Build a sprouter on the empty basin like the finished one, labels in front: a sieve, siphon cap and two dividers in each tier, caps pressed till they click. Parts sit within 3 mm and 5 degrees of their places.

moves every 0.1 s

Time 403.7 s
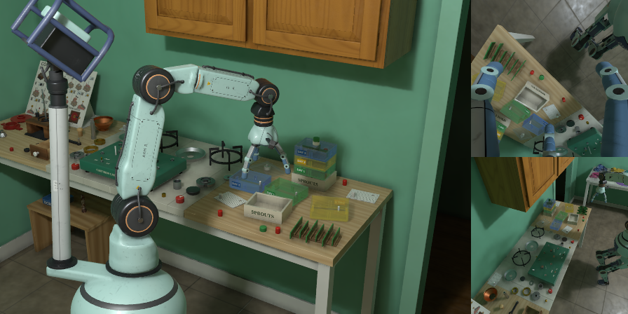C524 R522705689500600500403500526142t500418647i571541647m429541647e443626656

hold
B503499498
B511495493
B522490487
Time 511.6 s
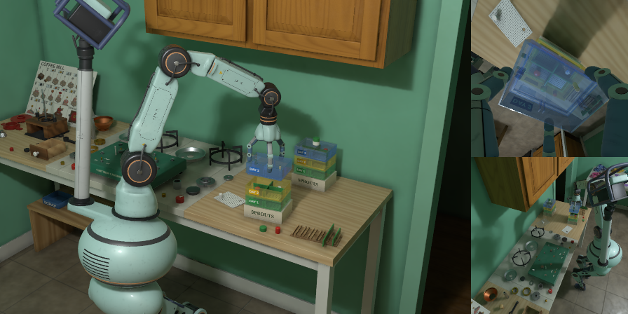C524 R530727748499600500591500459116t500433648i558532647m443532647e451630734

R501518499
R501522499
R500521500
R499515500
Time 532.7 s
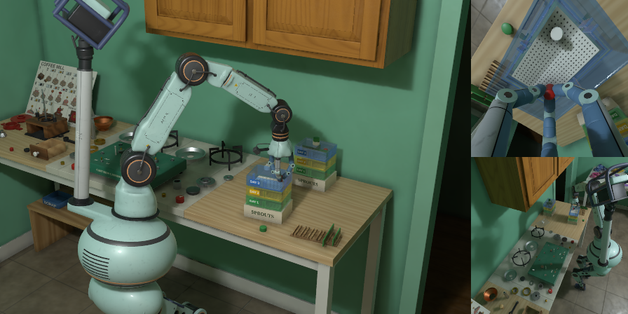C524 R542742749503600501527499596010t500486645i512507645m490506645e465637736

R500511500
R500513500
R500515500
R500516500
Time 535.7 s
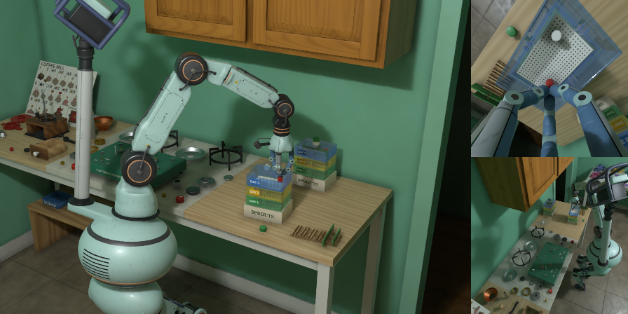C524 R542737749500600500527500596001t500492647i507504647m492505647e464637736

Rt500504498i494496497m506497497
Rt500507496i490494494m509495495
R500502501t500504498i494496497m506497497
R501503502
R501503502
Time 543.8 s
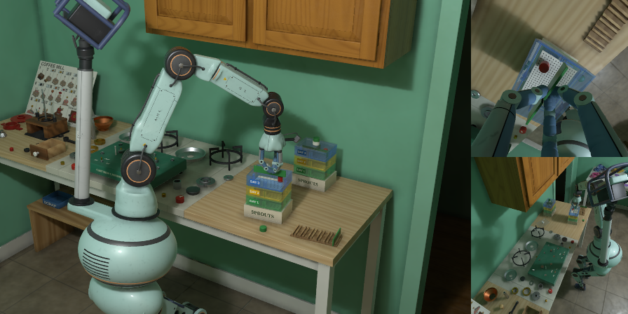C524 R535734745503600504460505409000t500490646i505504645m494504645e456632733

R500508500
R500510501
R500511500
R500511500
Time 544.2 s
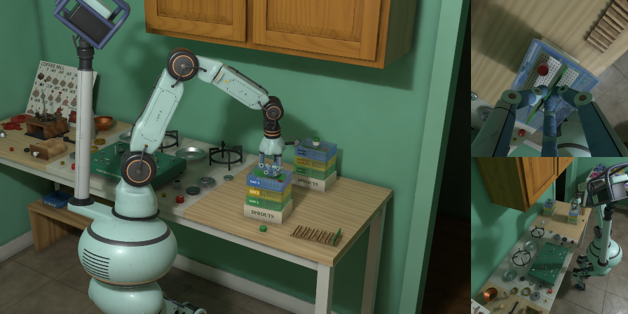C524 R535738745503600504460505408000t500490646i505504645m494504645e457632734

R501510500i488488490m510489492
R500508500t500512493i490491493m508492494
R500505500t500504498i497497498m503497498
Rt500499500i501501500m499501500
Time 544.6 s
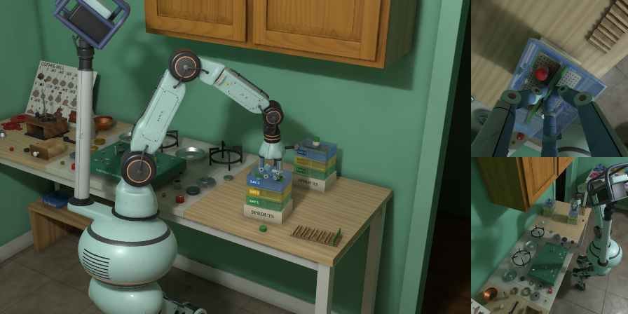C524 R535742745503600504460505408001t500489646i506504645m493504645e459633734

Rt500497500i503502500m497502500
Rt500496500i504502500m496502500
hold
Ri504502500m497501500
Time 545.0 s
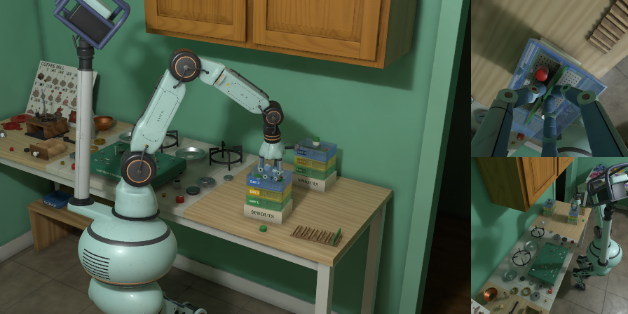C524 R535742745503600504460505408010t500485646i509506645m490506645e459633734

Rt500499500i504502501m497502501
Ri504501501m497502501
Rt500499500i503501501m497501501
Rm498501501
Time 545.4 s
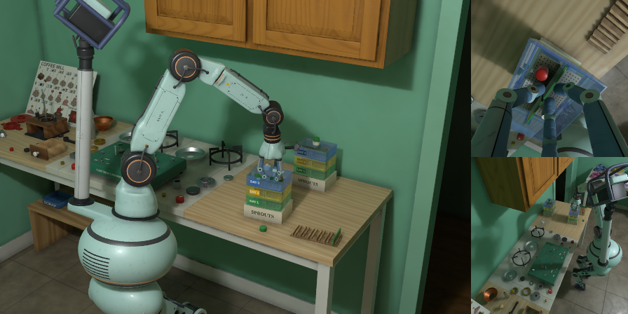C524 R535742745503600504460505408017t500483646i514508646m486508646e459633734

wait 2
Rt500505500i496497500m504498500
hold
Rt500505500i496497500m504497500
Rt500505500i495498500m504497500
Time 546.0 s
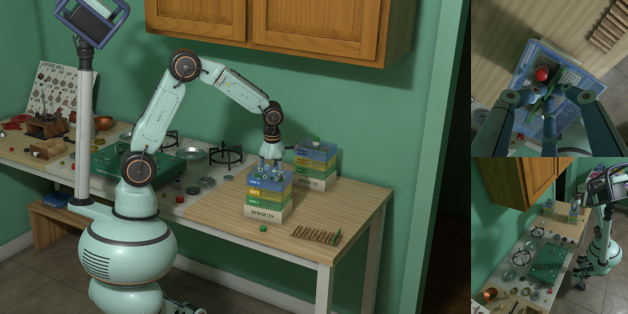C524 R535742745503600504460505408009t500488647i511506647m489506647e459633734

Rt500499500i495497500m504497500
Rt500499500i495497500m501500500
Rt500502499i496497499m501499499
Rt500507498i496497497m505497497
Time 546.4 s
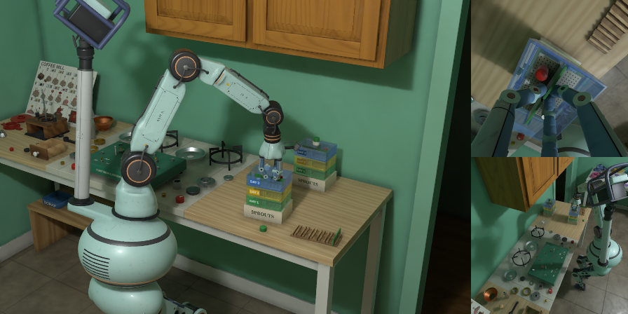C524 R535741745503600504460505408005t500487647i507505648m491505647e459633734

Rt500510496i492495494m509494495
Rt500511495i490493492m511493493
hold
hold
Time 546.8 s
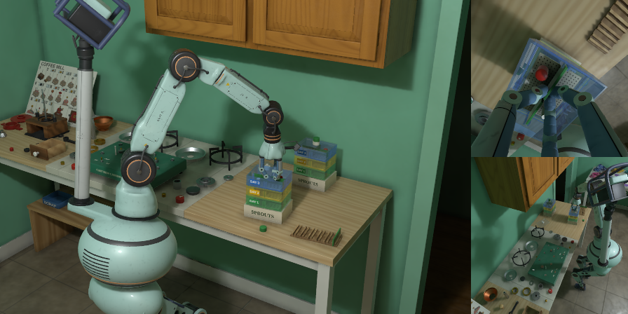C524 R535742745503600504460505408001t500489647i506505646m493505646e459633734

Ri491493494
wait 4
R499500500
hold
R499500500
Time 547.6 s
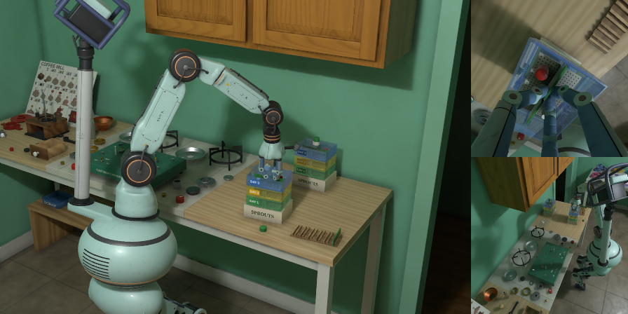C524 R535742745503600504460505408001t500489647i506505646m493505646e459633734

Rt500505497i496496497m505497497
Rt500501500i499500500m501500500
Rt500498500i502501500m498501500
Rt500496500i503502500m496502500
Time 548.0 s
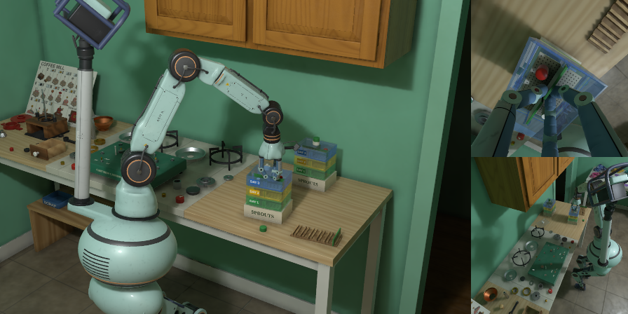C524 R534742745503600504460505408004t500488647i507506647m493506646e459633734

Rt500494500i507503500m494503500
Rt500495499i507503500
Rt500498499m496501500
Ri503501500m497500500
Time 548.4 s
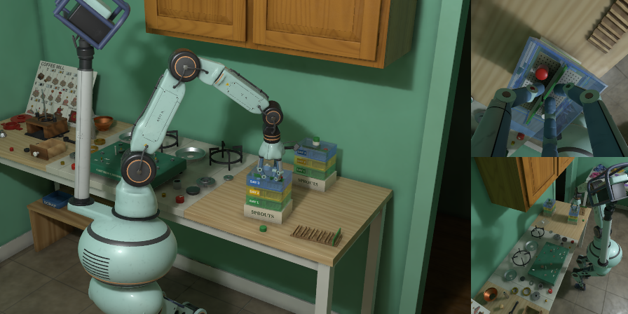C524 R534742745503600504460505408016t500482646i513509646m487508646e459633734

hold
hold
R500491500
R501481499500499499500
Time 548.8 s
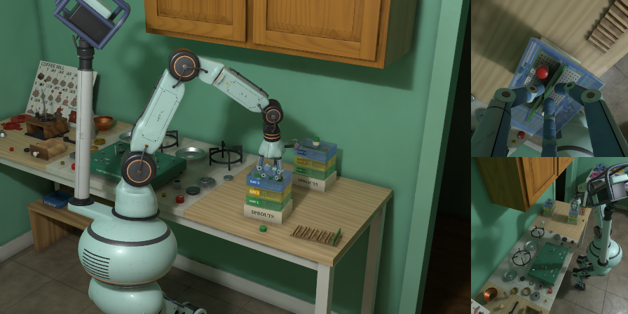C524 R535739745503600504460505408018t500483646i515509646m485508646e458633734

R506473495500494499500
R515471487499488500500
R531481474498475500500
R545497462498464500500
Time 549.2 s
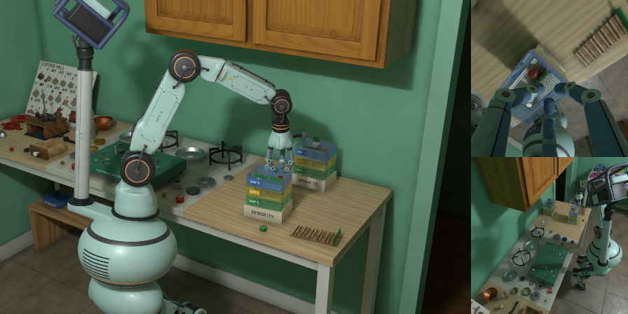C524 R544729737503600504487504401018t500483646i515509646m485508646e460633732

R552517456498459500500
R554532454497456499500
R555544453497455499500
R555550454498456499500
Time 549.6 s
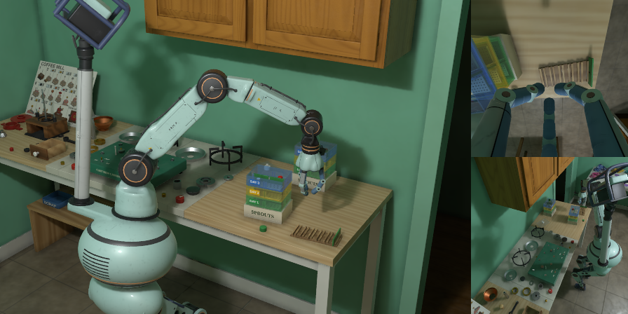C524 R565741719500600502543501410018t500483646i515509646m485508646e483648724

R554552455498457499500
R551550456498458499500
R540540465499467499500
R527527477499478499500
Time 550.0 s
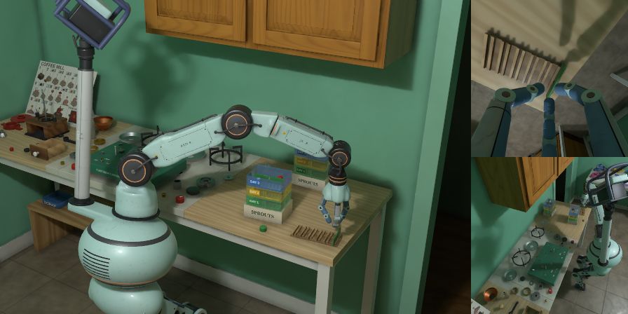C524 R586762701499600501586501449018t500483646i515509646m485508646e503675713

R513513490499489498500
R504505497
R501500500500499499500
hold
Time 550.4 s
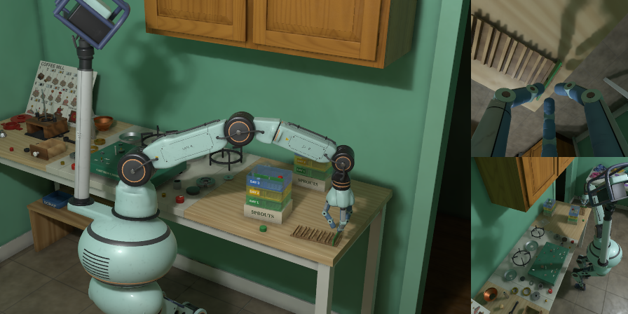C524 R589765698501600500591499459018t500483646i515509646m485508646e505680711

hold
R500506501
R500512502500500501500
R500513502
